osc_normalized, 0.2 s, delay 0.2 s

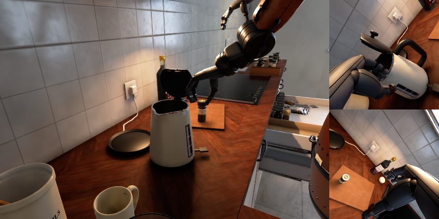R 514 -168 420, 0 0 -100, 100 0 0, 81, tips 13 -10 103, 18 89 104, 3 90 105, -11 90 102. L 518 170 221, 14 2 -99, -99 -3 -14, 25, tips 13 -22 104, 18 -59 105, 4 -60 105, -11 -61 102. Camera 306 718 422, 49 -79 -37, -86 -52 -5

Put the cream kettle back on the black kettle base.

[0.000, 0.000, 0.000, 0.000, 0.000, 0.000, -1.00, 0.000, 0.000, 0.000, 0.000, 0.000, 0.000, 0.000, 0.000, 0.000, 0.000, 0.000, 0.000, 0.040, 0.024, 0.013, -0.001, -0.010, 0.001, 0.25, 0.000, 0.000, 0.000, 0.000, 0.000, 0.000, 0.000, 0.000, 0.000, 0.000, 0.000, 0.000]
